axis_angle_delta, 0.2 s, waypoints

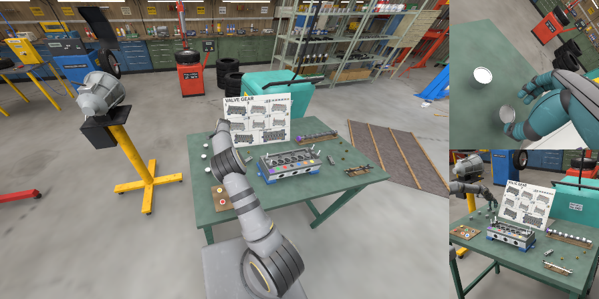R 690 15 54, 0 0 -100, 100 0 0, 40, tips 12 12 104, 20 65 105, 5 65 105. Base. Camera 20 139 652, 69 -18 -70, -24 -97 0

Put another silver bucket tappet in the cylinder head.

position: 0.0 0.0 -2.8; rotation: 0.94 -0.30 0.17 0.1; gripper: 2.6; thumb: 0.0 0.8 0.0; index: 0.0 -0.8 0.0; middle: 0.0 -0.7 0.0
base: 0.0 0.0 0.0
